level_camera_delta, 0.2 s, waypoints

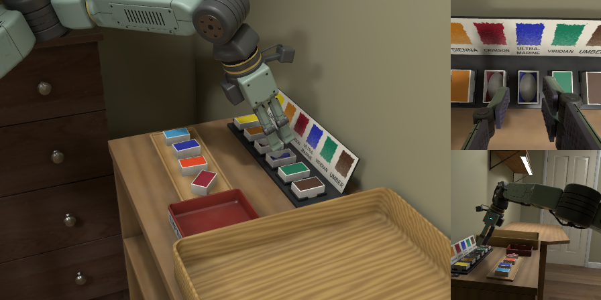R 88 463 818, 38 91 16, 39 0 -92, 37. Camera 1362, 0 52 85, 100 -1 0

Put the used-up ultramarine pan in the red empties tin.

R510516501500501500500
